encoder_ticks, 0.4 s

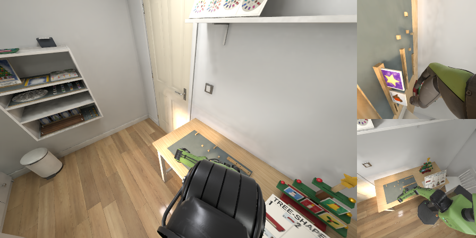R joints -5 36 63 -113 72, 122 -519 114, -79 25 -56, -31 -95 2, 12, tips 15 28 125, 15 66 125, 6 43 75, -10 40 66. Torso joints 894. Base. Head -60 39. Camera 94 -76 881, 39 -68 -63, -87 -50 0
1987,2462,2761,759,2866,12,15,28,125,15,66,125,6,43,75,-10,40,66,894,0,0,2048,1362,2489

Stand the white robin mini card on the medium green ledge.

1993,2431,2673,851,2903,12,16,28,124,15,66,125,6,43,75,-10,40,66,894,0,0,2048,1363,2489
